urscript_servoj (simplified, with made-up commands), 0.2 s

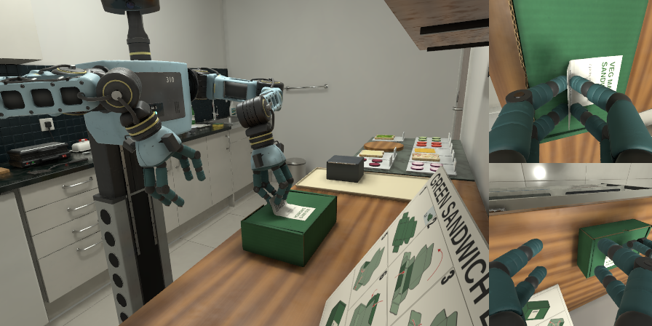R joints 74 86 -74 130 100 -68 -47, 390 -230 1052, 15 40 -90, 0 91 40, 60, tips 19 -38 131, 19 38 131, -19 37 131, -19 -38 131. L joints 80 14 -92 89 65 -82 -104, 500 -17 968, 27 -1 -96, 96 -3 27, 0, tips 19 6 131, 19 -8 131, -19 -8 130, -19 7 131. Torso joints 768. Base. Camera 808 -658 1247, -51 82 -25, 85 52 -6
right: servoj([1.2887, 1.5051, -1.2969, 2.2749, 1.7505, -1.1813, -0.8130])
right: rq_move(119)
right: set_thumb([0.019, -0.038, 0.131])
right: set_index([0.019, 0.038, 0.131])
right: set_middle([-0.019, 0.037, 0.131])
right: set_ring([-0.019, -0.038, 0.131])
left: servoj([1.3986, 0.2381, -1.6034, 1.5579, 1.1409, -1.4248, -1.8171])
left: rq_move(255)
left: set_thumb([0.019, 0.006, 0.131])
left: set_index([0.019, -0.008, 0.131])
left: set_middle([-0.019, -0.008, 0.130])
left: set_ring([-0.019, 0.007, 0.131])
set_torso([0.768])
set_base([0.000, 0.000, 0.0000])

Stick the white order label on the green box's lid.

right: servoj([1.2886, 1.5043, -1.2970, 2.2740, 1.7503, -1.1813, -0.8131])
right: rq_move(118)
right: set_thumb([0.019, -0.039, 0.131])
right: set_middle([-0.019, 0.038, 0.132])
left: servoj([1.3796, 0.1827, -1.5522, 1.3863, 1.3130, -1.4907, -1.9643])
left: rq_move(199)
left: set_thumb([0.019, 0.024, 0.131])
left: set_index([0.019, -0.027, 0.130])
left: set_middle([-0.019, -0.025, 0.130])
left: set_ring([-0.019, 0.025, 0.131])
set_base([0.000, 0.000, -0.0002])
